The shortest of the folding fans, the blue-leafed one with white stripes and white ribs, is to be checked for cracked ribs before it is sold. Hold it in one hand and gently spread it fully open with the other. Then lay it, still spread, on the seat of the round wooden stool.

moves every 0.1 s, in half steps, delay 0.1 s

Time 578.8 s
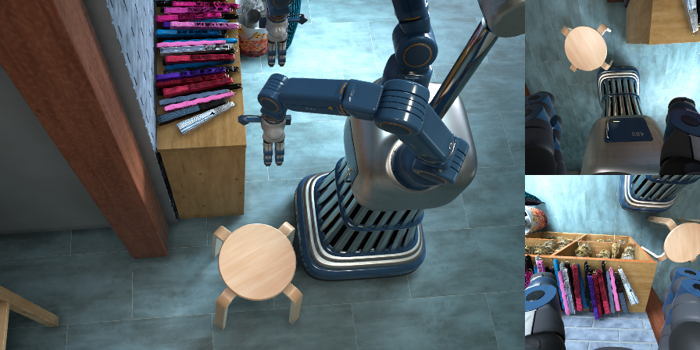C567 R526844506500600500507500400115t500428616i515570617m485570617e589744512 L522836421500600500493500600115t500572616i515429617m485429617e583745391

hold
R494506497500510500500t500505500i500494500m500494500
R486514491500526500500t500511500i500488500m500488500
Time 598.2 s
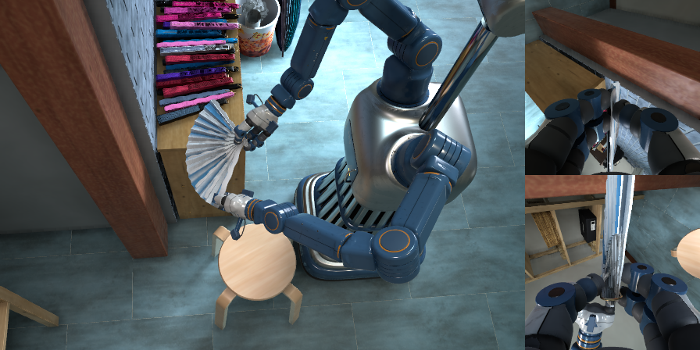C567 R504851426434555449557581515013t500480616i516515617m485515616e566753480 L489860383430558541434425494000t500511614i515490616m485489616e586793327

R486484497513522496500e569484380 L510478491489486488500
R486484499513522496500e562496399 L510478493491486487500
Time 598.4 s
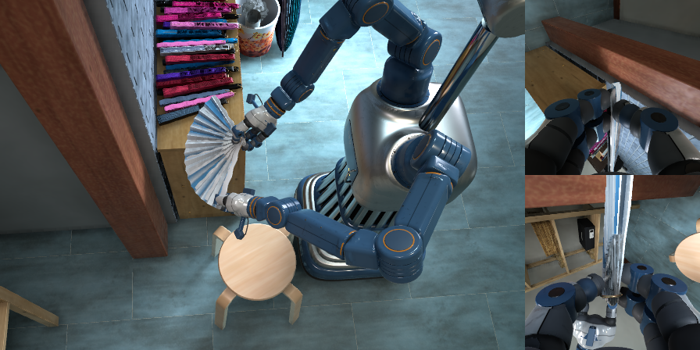C567 R502850425432558454558580515013t500480616i516515616m485515616e573750466 L490858382430561536433427493000t500511614i515490616m485489616e588791327

R486488499512518495500e547502424 L509480495492488488500t500494496i500505497
R490492498509514498500e533504448 L506486497493490493500
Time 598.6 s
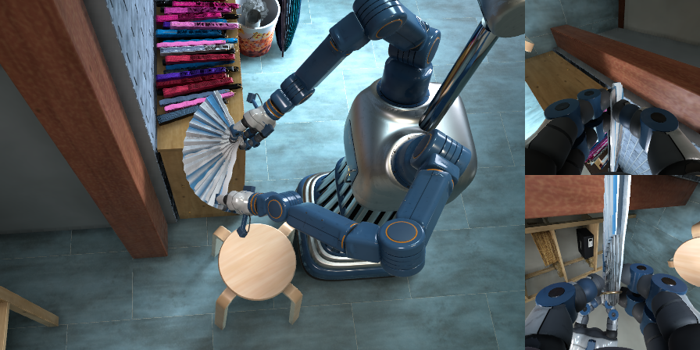C567 R501848425430561462561578514012t500480616i516515616m485515616e579749455 L491856381431566530430429492000t500511614i515490616m485489616e588786329

R494496500506508500500e520504468 L503492497
R497498500503504500500 L503496500499498499500
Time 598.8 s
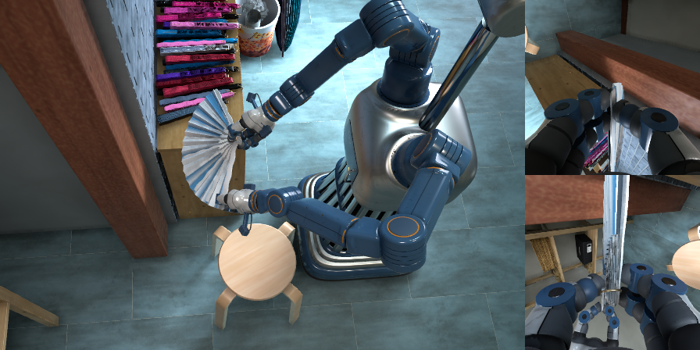C567 R500847425429563468563577513012t500480616i516515616m485515616e583750450 L492854381432568525428431491000t500511614i515490616m485489616e588782331

R500500500
hold
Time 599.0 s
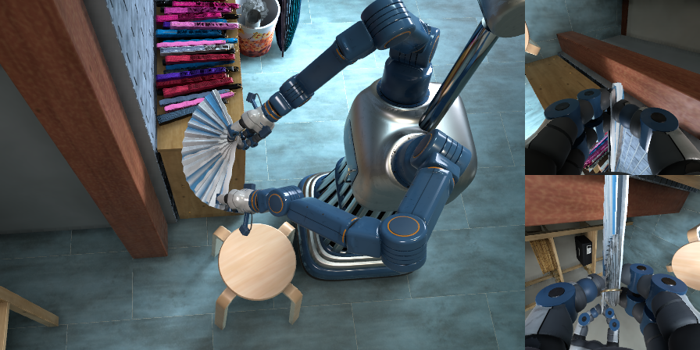C567 R499847425429564469563576513012t500480615i516515616m485515616e583750449 L492854381432569525428432491000t500511614i515490616m485489616e588782331

R500500500t501517489i498487492m499489494
Rt500509496i499493497m500495498
R501498501t500499500i500499500m500499500e507502490
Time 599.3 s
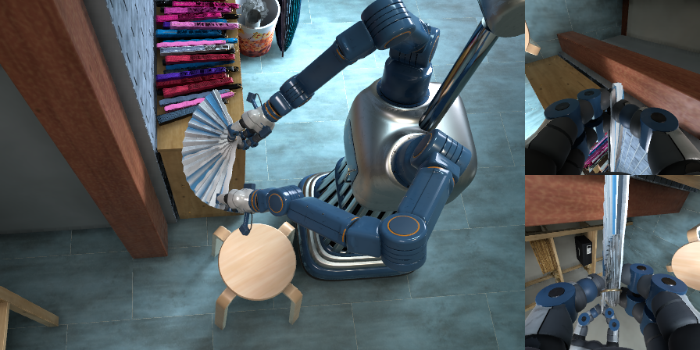C567 R500847425429564469563576513012t500480615i516515616m485515616e583750449 L492854381432569525428432491000t500511614i515490616m485489616e588782331

Ri500501500m500501500e509502486
R503498500t500499499i500501499e509502486 L500498500
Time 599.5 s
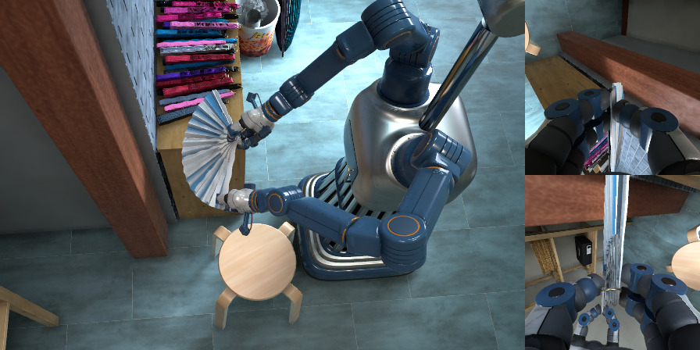C567 R500847425429564469563576513014t500479616i516516617m485516617e584750448 L492854381432569525428432491000t500511614i515490616m485489616e588782331

R507494502500500500500t500499499i500502499m500502500e512498492 Lt500495497i500506496
R514488506t500498499i500503499m500504500e519492497 L500500500
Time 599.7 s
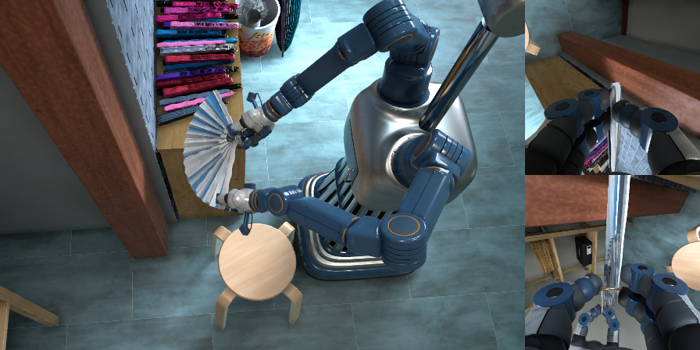C567 R500846425429564469563577513016t500478616i516517617m485516617e585750447 L492854381432569525428432491000t500511614i515490616m485489616e588782331

R522480512t500491499i500512500m500511500e527484503 L505512493498502504500
R529472520t500487499i500517500m500514500e536478507 L512530481497502511500
